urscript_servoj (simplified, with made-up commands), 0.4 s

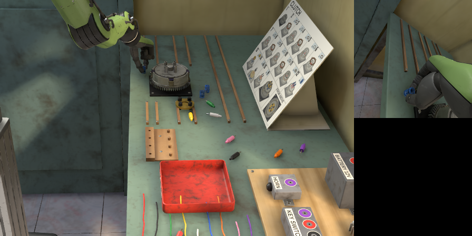R joints -2 27 77 -45 29, 449 -425 25, -5 -17 -98, 91 -41 2, 4, tips 15 34 124, 16 60 125, 6 45 62, -10 43 56. Torso joints 918. Base. Camera -1152 -597 814, 85 3 -53, 5 -100 3
servoj([-0.0306, 0.4658, 1.3480, -0.7887, 0.5099])
rq_move(245)
set_thumb([0.015, 0.034, 0.124])
set_index([0.016, 0.060, 0.125])
set_middle([0.006, 0.045, 0.062])
set_ring([-0.010, 0.043, 0.056])
set_torso([0.918])
set_base([0.000, 0.000, 0.0000])

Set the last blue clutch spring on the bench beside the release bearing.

servoj([-0.0276, 0.4628, 1.3389, -0.7815, 0.5093])
rq_move(255)
set_thumb([0.015, 0.039, 0.123])
set_index([0.017, 0.055, 0.124])
set_base([0.000, 0.000, 0.0002])
